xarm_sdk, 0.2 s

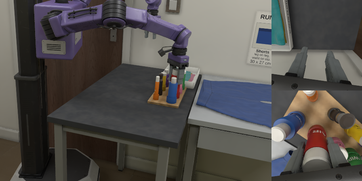R 613 -217 96, 0 0 -100, -50 87 0, 45. L 518 244 212, 0 0 -100, -88 47 0, 40. Base. Camera 367 -1539 517, 5 94 -34, 100 -2 7
right.set_servo_cartesian([612.8, -216.7, 96.0, -179.8, 0.0, -149.9])
right.set_gripper_position(404)
left.set_servo_cartesian([517.5, 244.3, 211.9, -179.8, 0.0, -118.0])
left.set_gripper_position(362)
base.move(0.0, 0.0, 0.0)

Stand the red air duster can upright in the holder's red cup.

right.set_servo_cartesian([613.0, -216.8, 95.7, -179.8, 0.1, -149.9])
right.set_gripper_position(530)
left.set_servo_cartesian([517.3, 244.4, 212.1, -179.8, 0.0, -118.0])
